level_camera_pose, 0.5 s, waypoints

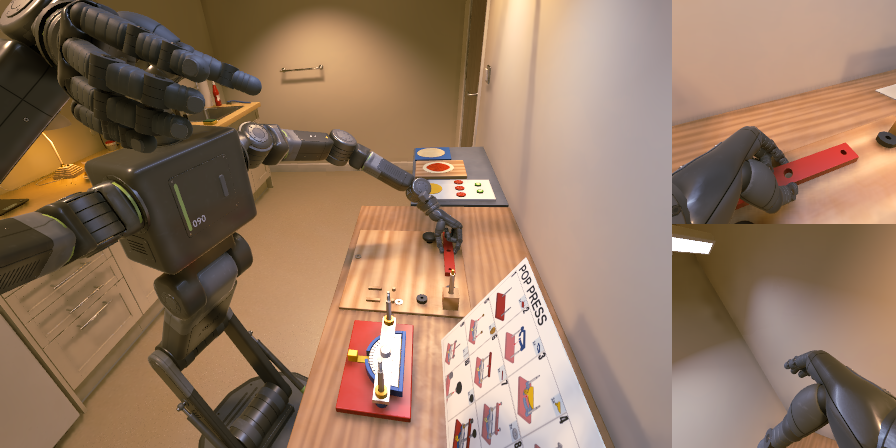R -83 30 264, 91 39 -11, -4 -19 -98, 96, tips 15 -12 123, 21 106 124, 4 106 125, -13 107 122, -28 104 102. L 305 689 954, -11 87 -48, -98 0 22, 14, tips 15 -25 124, 15 -65 126, 6 -43 67, -10 -40 59, -21 -40 53. Base. Camera 716, -5 50 86, 100 10 0
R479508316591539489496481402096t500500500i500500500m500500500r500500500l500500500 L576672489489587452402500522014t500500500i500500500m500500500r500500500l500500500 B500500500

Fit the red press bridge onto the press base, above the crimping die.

L577669489489587451402500522000t502481494i503521493m500499497r499498498l500499498
